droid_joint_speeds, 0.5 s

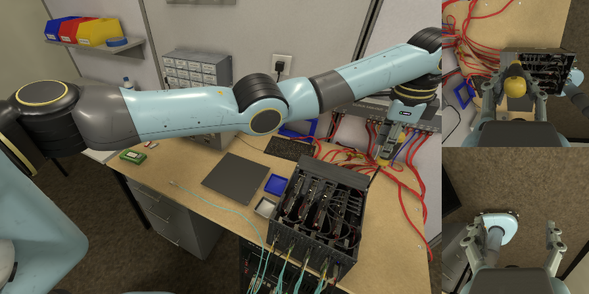R joints 29 0 84 0 -114 0, 507 -241 803, -6 0 -100, 0 -100 0, 104. L joints 79 41 28 9 -103 -41, 550 668 1050, 6 4 -100, -6 -100 -5, 31. Torso joints 441. Camera 423 132 1419, -42 63 -65, 86 51 -6

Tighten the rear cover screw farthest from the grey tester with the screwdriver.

[0.00, 0.00, 0.00, 0.00, 0.00, 0.00, 0.00, 0.02, -0.05, -0.01, -0.07, -0.02, 1.97, 1.00, 0.000]
